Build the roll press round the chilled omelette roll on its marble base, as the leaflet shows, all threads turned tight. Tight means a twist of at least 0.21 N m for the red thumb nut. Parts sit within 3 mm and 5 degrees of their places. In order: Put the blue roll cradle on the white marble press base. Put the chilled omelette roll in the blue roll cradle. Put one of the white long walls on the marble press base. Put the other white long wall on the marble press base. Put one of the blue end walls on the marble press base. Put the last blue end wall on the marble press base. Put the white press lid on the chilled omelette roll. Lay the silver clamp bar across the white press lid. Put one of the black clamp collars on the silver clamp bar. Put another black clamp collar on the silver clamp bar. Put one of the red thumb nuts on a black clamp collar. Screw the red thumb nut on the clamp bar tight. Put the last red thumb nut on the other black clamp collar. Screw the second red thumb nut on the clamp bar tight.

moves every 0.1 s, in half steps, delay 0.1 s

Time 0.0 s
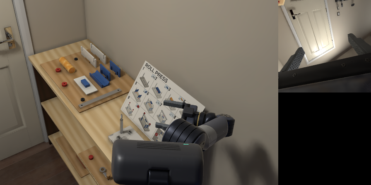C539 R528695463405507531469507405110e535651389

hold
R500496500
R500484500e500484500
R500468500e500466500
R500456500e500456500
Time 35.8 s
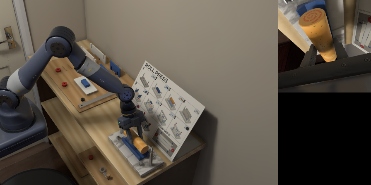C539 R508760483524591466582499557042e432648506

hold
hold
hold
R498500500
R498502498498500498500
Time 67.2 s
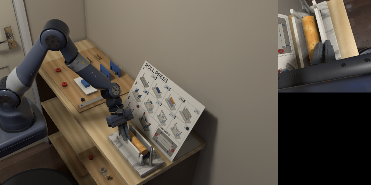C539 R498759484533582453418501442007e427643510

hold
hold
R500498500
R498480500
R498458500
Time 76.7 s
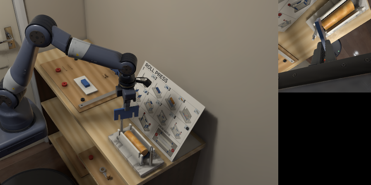C539 R497724495499600501530501404007e418637503

R564536420500472498500
R564538422500472500500
R557538431500476498500
R551536441500480498500
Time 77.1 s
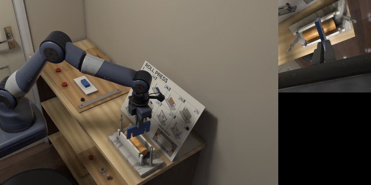C539 R511731477499600501549501413007e432649495

R532538462500486498500
R512538486
R500522498
hold
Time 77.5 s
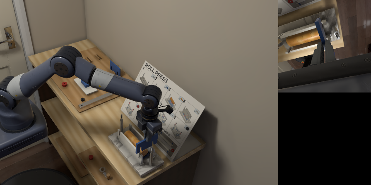C539 R519740468500600501558501419007e440659489

R498498502
hold
hold
hold
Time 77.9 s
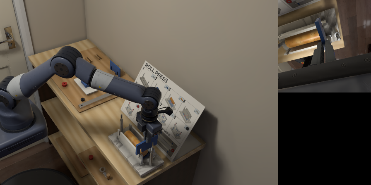C539 R519741468500600501558501418007e440659489

R496498503
R497498505
hold
hold
hold
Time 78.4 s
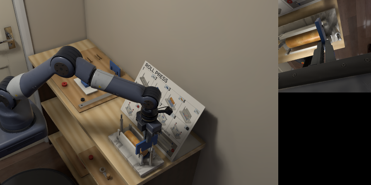C539 R519741469500600501558501418007e440659490

R496500501
R496504499
R496506499
R496508501
R498506500
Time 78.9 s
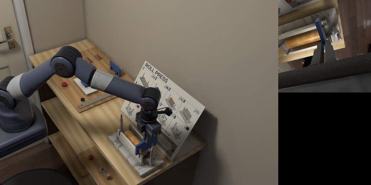C539 R518743468500600501558501418007e440659490

R498506500
R498506500
R498508500
R498508500
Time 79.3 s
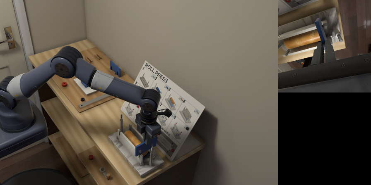C539 R518744468500600501558501418007e440660490

R498510500
R498510500
R498510500
R498508500
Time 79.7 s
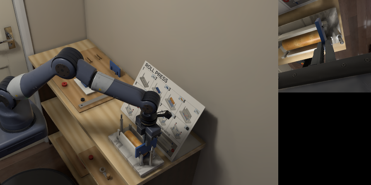C539 R518747468500600501558501418007e440660489

R498508500
R498510500
R498510500
R498508500
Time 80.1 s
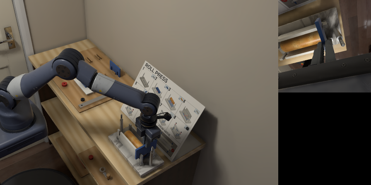C539 R518749468500600501558501418007e441661489

R498506500
R498506500
R498504500
R498504500
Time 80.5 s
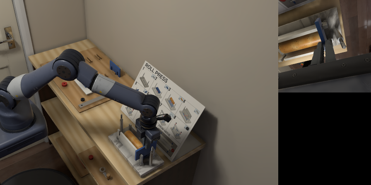C539 R518751468500600501558501418007e441662489

R498508500
R498510500
R498510500
R498508500
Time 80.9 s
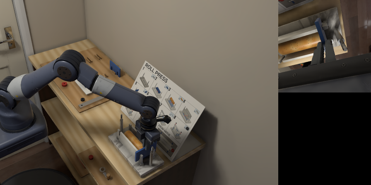C539 R518753468500600501558501418007e442663489

R498508500
R498510500
R498510500
R498508500
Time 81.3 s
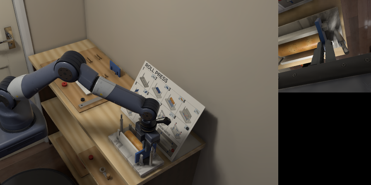C539 R518756468500600501558501418007e443664489

R498508500
R498510500
R498508500
R496506501
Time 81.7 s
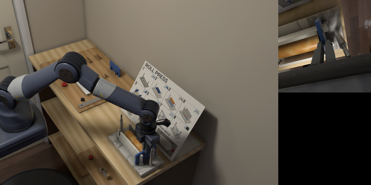C539 R518758468500600501558501418007e443665489

R498504500
R498502500
hold
hold
hold
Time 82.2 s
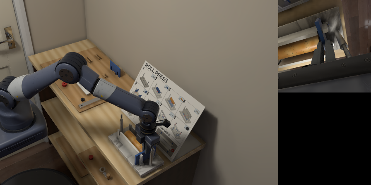C539 R518759468500600501558501418007e443665489

R498500500500500500510
R498498500
hold
hold
R498496502
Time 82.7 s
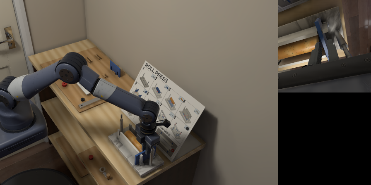C539 R518759468500600501558501418017e444665489

R497480507
R493462519500504498500
R486458547500512498500
R479462577500522500500
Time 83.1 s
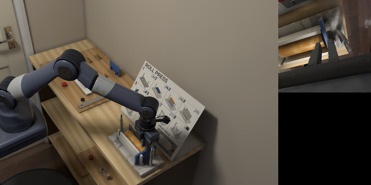C539 R517754471501600501556500417017e442662490

R475468593500526502500
R474468598500526500500
R474466598500526500500
R472466598500526500513
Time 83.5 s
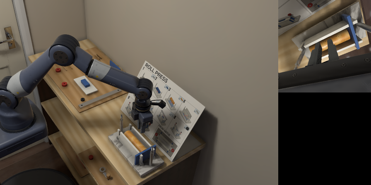C539 R512747491501600500539500408017e436653500

R472466600502528500500
R472466598502528500500
R474466598500526502500
R474468598500526502500
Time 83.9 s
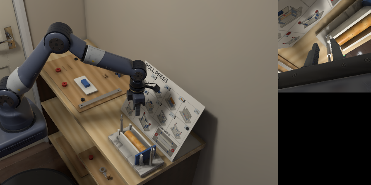C539 R507740513501600500519500402030e430646510

R472468600502528500500
R474468598502526500500
R474472598500526502500
R473474602500528500500
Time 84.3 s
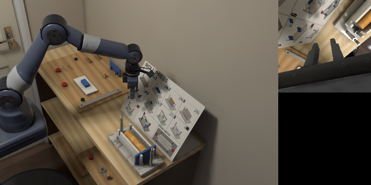C539 R501733535500600500499500400030e424642518

R472482600502528500500
R473490602502528500500
R475498602502528500500
R473504602500526500500
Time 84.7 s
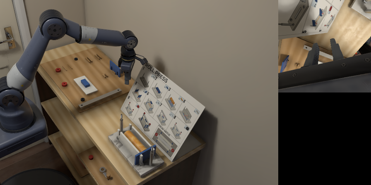C539 R496730557500600500478500403030e421641527

R472510600500526502500
R474516598502526500500
R472520600502528500500
R474520598502528500500
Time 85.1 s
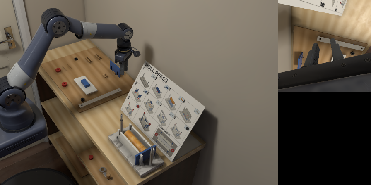C539 R490733580500600500459500409030e421645538

R474520600502526500500
R474520600500526500500
R472520600500526500500
R472520600502528500500
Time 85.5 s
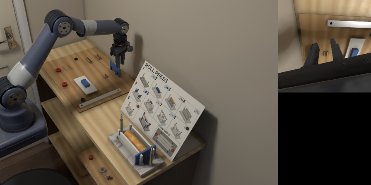C539 R484738602500600500441500419030e421651550

R474518598502528500500
R474520600502526500500
R476520595502524500500
R476520587502524500500
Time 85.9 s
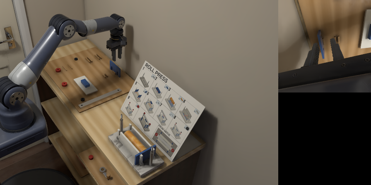C539 R479742624500600500426500433030e422662562

R482526562502518500500
R489532532500510500500
R496520513
hold
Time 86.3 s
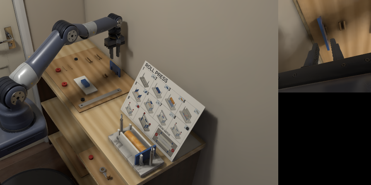C539 R475748636500600500418499442030e422674572

hold
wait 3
R501498496
R501498494
hold
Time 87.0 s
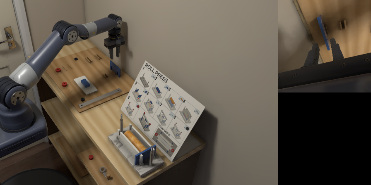C539 R476749636500600500419500442030e422675572

hold
hold
R502514498
R502530498
R499540496
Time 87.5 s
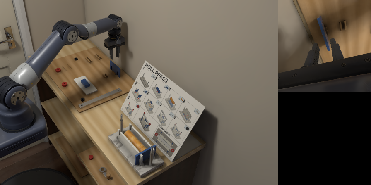C539 R476750636500600500419500442030e422675572

R500538498
R500536498
R500530498
R499522496
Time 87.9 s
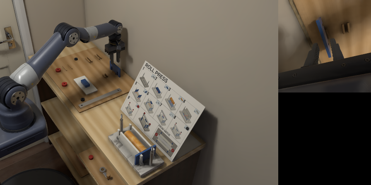C539 R476758636500600500419500442030e423678573

R500514498
R500506498
hold
R500498498502500500470
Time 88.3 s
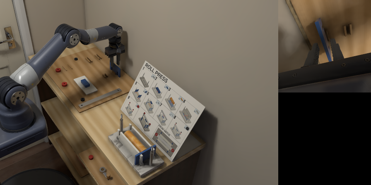C539 R476762636500600500419500442030e423679573

hold
hold
hold
hold
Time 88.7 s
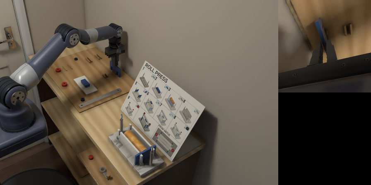C539 R476762636500600501419500442008e423679573

hold
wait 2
R499476492
R497454484500496500500
R496448454500486500500
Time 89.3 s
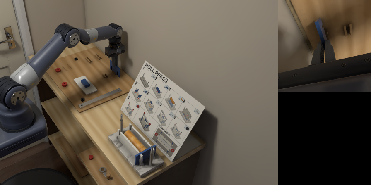C539 R476761635500600501419500442007e423678573

R493458424498478500500
R494458406500472500500
R491458402500468502500
R493458400500468502500
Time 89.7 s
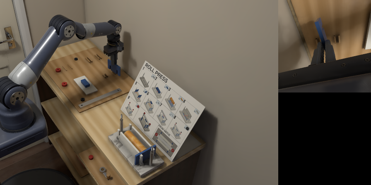C539 R475751622500600501428501430007e420662564

R493458400498470500500
R491458402498470500500
R491456400498468500500
R493458400498468500500
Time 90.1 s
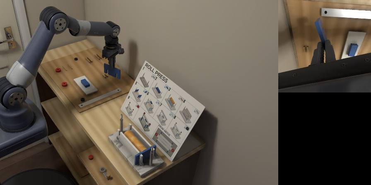C539 R474742601500600501447501415007e416647550

R493460402500470500500
R497460401500470500500
R501462400498468500500
R507466399498468500500
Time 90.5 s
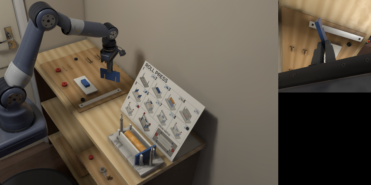C539 R473734579500600501468501405007e409637536

R511470399498470500500
R517474400500470500500
R526478400500468500500
R532480399498468500500
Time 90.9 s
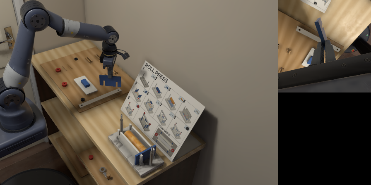C539 R475727558500600501491501400007e405632525

R534484401498468500500
R534486403500468500500
R536486403500470500500
R536486403498470498500
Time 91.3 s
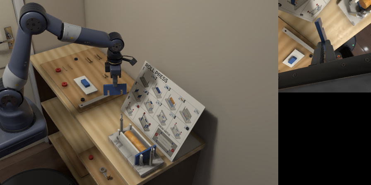C539 R482724536499600501516501401007e407631518

R536486401498468498500
R536486403500468500500
R535492407500470500500
R530522416498472500500
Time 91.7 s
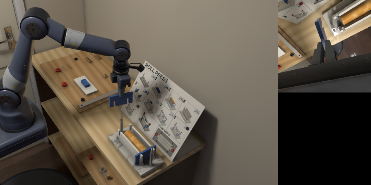C539 R491721515500600501538501408007e411633511

R525552433498474498500
R514572463500480498500
R504578487500488498500
R498568498500494500500
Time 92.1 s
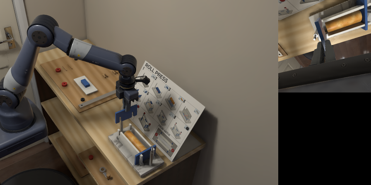C539 R496730500500600501555501416007e418637505

R498546500500496500500
R498522500
hold
R498500502
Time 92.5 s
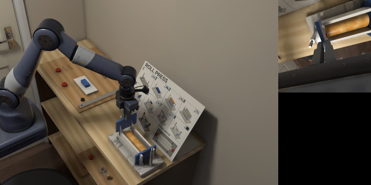C539 R496741500500600501558501418007e422640505

hold
hold
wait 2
R498498502
hold
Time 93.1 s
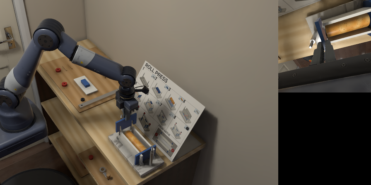C539 R496741500500600501558501418007e423640505

hold
hold
R498502498
R498506498
R498508500
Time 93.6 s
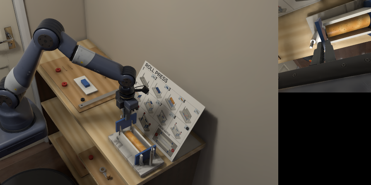C539 R496741500500600501558501418007e423640505

R498508500
R498506500
R498504500
R498504500
